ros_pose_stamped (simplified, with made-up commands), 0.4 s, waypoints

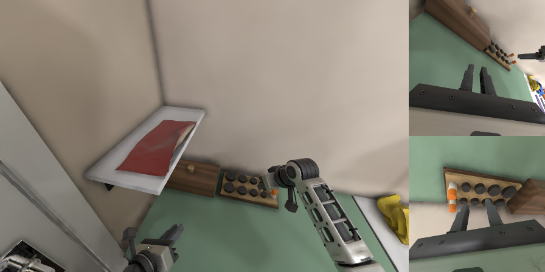R 517 -235 117, 45 12 -89, -22 97 2, 35. L 371 86 92, 81 -45 -37, -24 -84 49, 15. Base. Head 0 34. Camera 128 0 615, 83 0 -56, 0 -100 0
right_pose: {position: {x: 0.5166, y: -0.2348, z: 0.1172}, orientation: {x: -0.106, y: 0.965, z: 0.039, w: 0.236}}
right_gripper: {position: 0.0353}
left_pose: {position: {x: 0.3706, y: 0.0863, z: 0.0921}, orientation: {x: 0.828, y: 0.020, z: 0.483, w: 0.282}}
left_gripper: {position: 0.0149}
base: {forward: 0.0000, left: 0.0000, turn_left: 0.000}
head: {pan: 0.001, tilt: 0.599}

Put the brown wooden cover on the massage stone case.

right_pose: {position: {x: 0.5449, y: -0.1164, z: 0.1203}, orientation: {x: -0.233, y: 0.920, z: 0.095, w: 0.300}}
right_gripper: {position: 0.0412}
left_pose: {position: {x: 0.3706, y: 0.0862, z: 0.0921}, orientation: {x: 0.829, y: 0.020, z: 0.482, w: 0.282}}
head: {pan: 0.003, tilt: 0.598}
